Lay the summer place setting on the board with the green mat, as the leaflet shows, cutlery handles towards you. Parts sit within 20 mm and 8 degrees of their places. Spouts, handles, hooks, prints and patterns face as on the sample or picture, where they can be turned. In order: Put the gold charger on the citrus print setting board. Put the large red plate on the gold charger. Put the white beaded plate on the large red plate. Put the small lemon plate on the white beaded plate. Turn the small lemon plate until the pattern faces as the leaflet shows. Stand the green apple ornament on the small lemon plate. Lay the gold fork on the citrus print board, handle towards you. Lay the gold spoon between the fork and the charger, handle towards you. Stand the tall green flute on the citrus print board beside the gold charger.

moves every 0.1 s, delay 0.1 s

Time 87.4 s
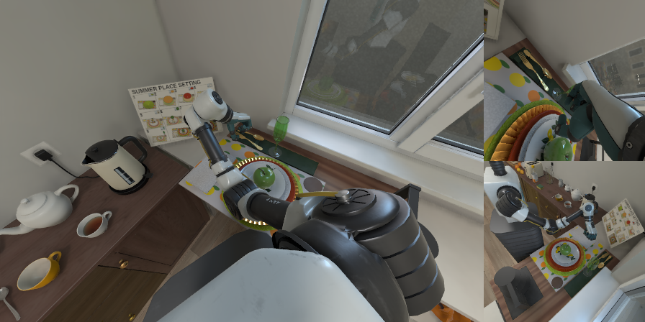C553 R499621373526595480556502583011t517528606i518564608m506544574r490541566l478539560e500615299

Rt500502500i500499500m500500499r500499500l501500500
Rt500502499i500497499r500500499l500500499
Rt500500501i499502501m500500501r500500501
hold
hold
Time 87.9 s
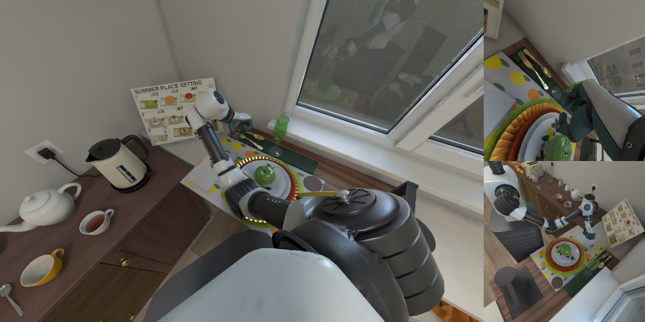C552 R500621376526595481556501583006t517531606i518562607m506543574r490540566l478539559e502615303

Rt500499500i500501500l501500501
hold
hold
hold
R505515517503502502500
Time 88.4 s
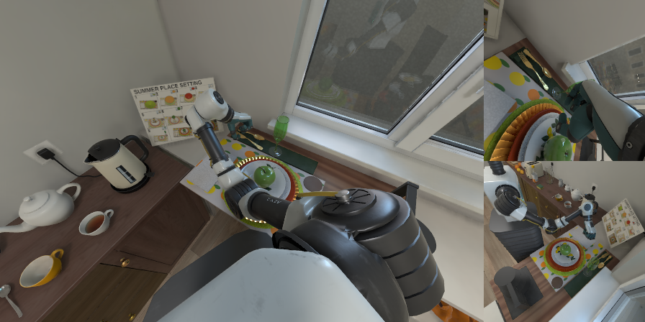C552 R500621375526595481556501583008t517530607i518564608m506543575r490540567l479539560e501615302

R510531535506503505500
R514540545507504507500
R514540545507504508500
R513540544508505509500
R513540543508505509500
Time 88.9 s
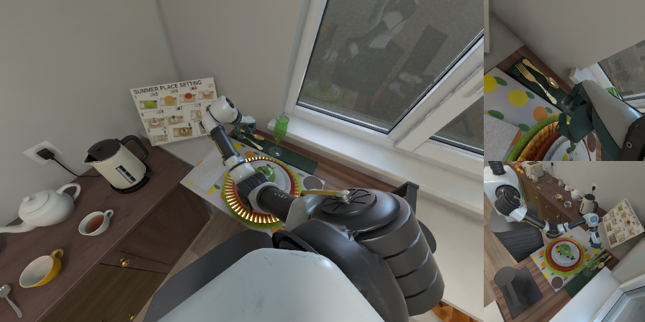C552 R504635391518598487560500580008t517530607i518564608m506543575r490540567l479539560e510615308

R514540542508504509500
R514537538508504509500
R511529529507503508500
R507519519506502506500
R503508509
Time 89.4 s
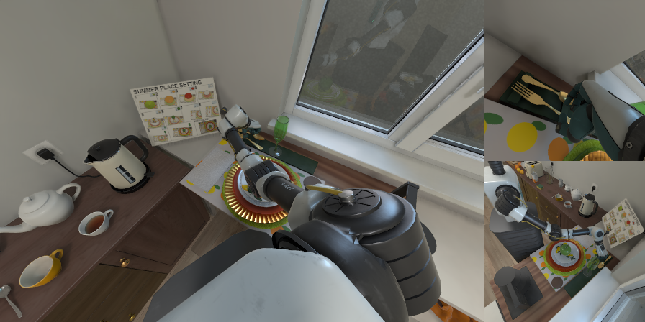C552 R510656412501600498566500575009t517530607i518564608m506543575r490540567l479539560e516610316

R501501502
hold
hold
hold
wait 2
R500498499
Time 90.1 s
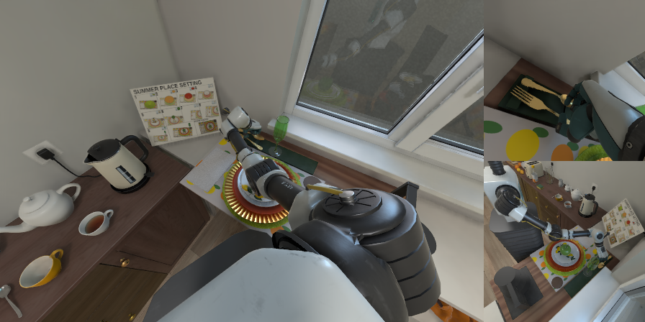C552 R511658414500600501566500575009t517530607i518564608m506543575r490540567l479539560e517609317

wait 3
R500510499500500501500
R500522499
R501526499
R500519499501500500500t500505500i500495500
R499509499
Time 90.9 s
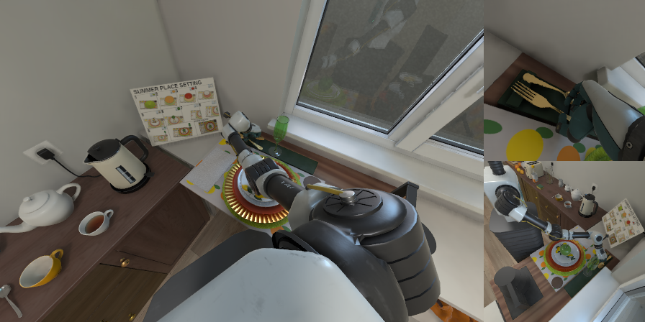C552 R511664415499600500566500575009t517530607i518564608m506543575r490540567l479539560e516608318

R499503498i501495500
R500498498i501495500
Rt500501500i501495500
Rt500501500i500495500
Rt500502500i500495500
